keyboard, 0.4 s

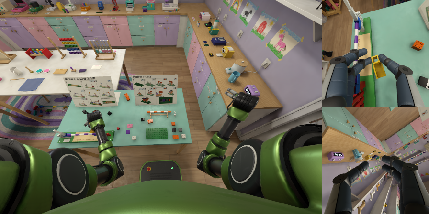R 451 539 433, 8 54 84, -86 -38 33, 29, tips 0 -24 146, 12 22 147, -12 22 146. L -575 799 351, -70 70 -11, 11 26 96, 17, tips 0 15 146, 12 -27 147, -12 -13 147. Base. Head -2 58. Camera 1694, 0 85 53, 100 0 0

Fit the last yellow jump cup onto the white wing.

R> x1 L> a87 r39 s41 e7 l1 x15
